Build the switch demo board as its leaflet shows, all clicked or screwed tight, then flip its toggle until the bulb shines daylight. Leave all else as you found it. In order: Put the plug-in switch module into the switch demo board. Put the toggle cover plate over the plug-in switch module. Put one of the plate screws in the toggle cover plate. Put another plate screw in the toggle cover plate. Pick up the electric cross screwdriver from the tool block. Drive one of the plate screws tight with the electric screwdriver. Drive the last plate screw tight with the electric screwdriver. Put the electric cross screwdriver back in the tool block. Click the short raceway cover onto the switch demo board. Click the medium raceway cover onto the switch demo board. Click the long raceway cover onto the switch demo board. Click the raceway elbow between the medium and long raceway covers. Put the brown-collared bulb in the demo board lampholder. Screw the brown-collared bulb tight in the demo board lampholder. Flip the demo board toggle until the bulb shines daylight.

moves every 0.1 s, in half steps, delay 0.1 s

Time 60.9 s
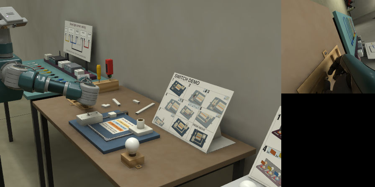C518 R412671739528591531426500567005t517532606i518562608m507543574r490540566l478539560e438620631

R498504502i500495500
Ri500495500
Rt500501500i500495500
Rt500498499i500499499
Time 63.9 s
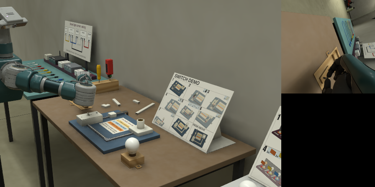C518 R417660713528590532426500568000t518536606i519555608m507543568r490542560l479540555e436613604

R515478387t501504498m500501499r500500499l500501499
R515478387i501496498m500501498
R515478387r500501498l500501498
R515482389498498500500m500500498
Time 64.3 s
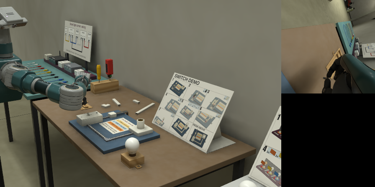C518 R420656692529590532426499568000t518536606i519555608m507544567r490542559l478541554e428609584

R515488389m500500498
R514496393
R512504403
R510510428
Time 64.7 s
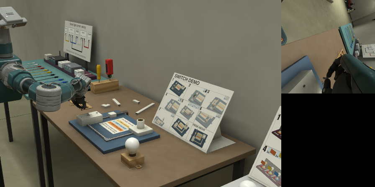C518 R424654668529590532426500567000t518536606i519555608m507544565r490542558l478541553e410602563

R507510454
R503506480
hold
R498500500
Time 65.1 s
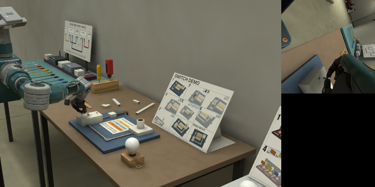C518 R426656659528591531426500567000t518536606i519555608m507544565r490542558l478541553e401598556

hold
R496498500498500498500
R496500502494500494500
R496502502491500489500
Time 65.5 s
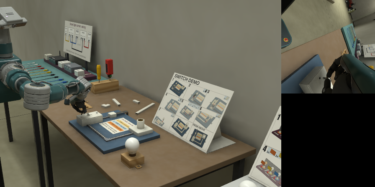C518 R426656659529591530426502567000t518536606i519555608m507544565r490542558l478541553e401598556

R496504502487500485500
R496504500485500483500
R496504502489500487500
R496504502
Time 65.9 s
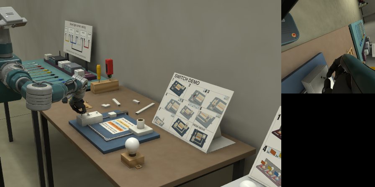C518 R426657658539589522427516566000t518536606i519555608m507544565r490542558l478541553e403599557

R496502500498500498500
hold
hold
hold
R498502502502500500500
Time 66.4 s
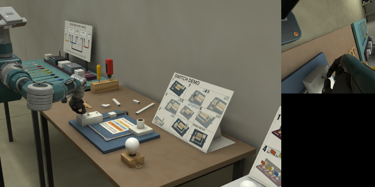C518 R425657658540589521427518566000t518536606i519555608m507544565r490542558l478541553e404599558

R498506502504500502500
R498508500
R496508500
R496508502
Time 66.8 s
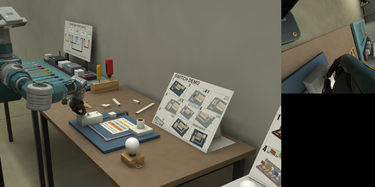C518 R426658658539589522427516566000t518536606i519555608m507544565r490542558l478541553e403599557

R498508500
R500510500
R498510500
hold
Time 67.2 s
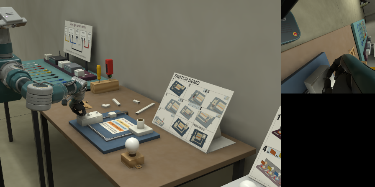C518 R425660658539589522427516566000t518537606i519555608m507544565r490542558l478541553e403599557

hold
Rt500502500i500497499r499500499
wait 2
Rt500502499i501498499
Ri501497499l500500499
hold
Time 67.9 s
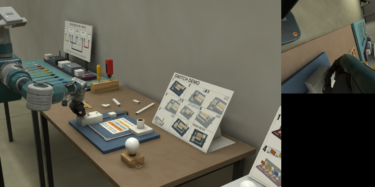C518 R425660658539589522427516566000t518539605i520551607m507544564r490542558l478541553e403599557

Rt500501500i500499500l501500500
Rm500500502r500500501l501500501
Rr500499502l501499502
R498492500m500500503r500499502
R498488500502500502500
R498488494508502508500t499496502i499505500m500499503r500500502l500500502
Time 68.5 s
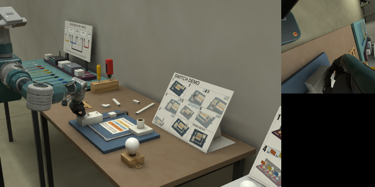C518 R425659658539589522427515566000t518539605i520551607m507544567r490541559l479540554e403599557

R501490490511506517500t499489502i498514500m500499505l500499504
R503494484517508523500t499487500i498518500m499500506r501497504
R505496482520508527500t500488501i498515500r501498504l500500503
R505498480522508529500t500492501l500500502
